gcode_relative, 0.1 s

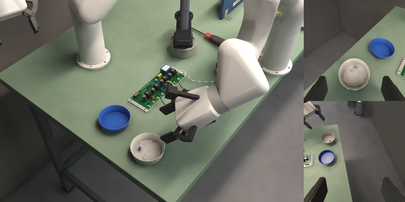R 342 -432 328, 57 42 -71, 65 -76 7, 89. L 460 -42 133, 6 -80 -60, -100 -8 0, 89. Camera 1063 -24 897, -67 -6 -74, -7 100 -2

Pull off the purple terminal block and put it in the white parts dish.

M2
